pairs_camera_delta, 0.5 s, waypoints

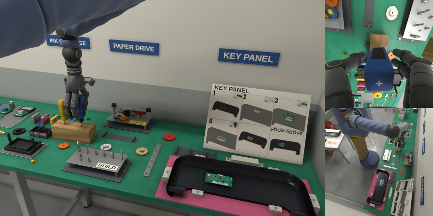R -376 13 1125, -3 91 42, -18 41 -89, 72, tips 0 -48 176, 15 46 178, -15 47 178. Base. Camera 680, 2 -89 -45

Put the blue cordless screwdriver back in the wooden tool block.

position x=+4 y=-111 z=-56 rotation rx=+8.3 ry=+0.1 rz=+0.2 grip=+1 thumb thumb_x=+0 thumb_y=+0 thumb_z=+0 index index_x=+0 index_y=+0 index_z=+0 middle middle_x=+0 middle_y=+1 middle_z=+0 | base forward=+0 left=+0 turn_left=+0.0
